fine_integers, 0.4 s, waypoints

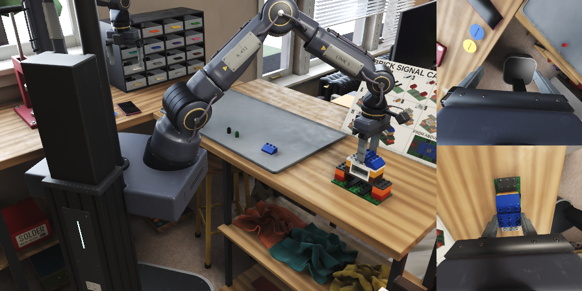R 205 -694 121, -1 -1 -100, -82 57 1, 46. L 433 185 269, 0 0 -100, 0 -100 0, 110. Base. Camera -863 -586 700, 84 27 -48, 29 -96 -3
20513,-69367,12077,14492,-27732,-6,4631,43335,18549,26862,-31402,0,33,11000,0,0,0

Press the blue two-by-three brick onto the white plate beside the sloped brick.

20513,-69409,11713,14684,-27750,58,3642,43353,18570,26852,-31412,0,17,11000,-8,-4,6
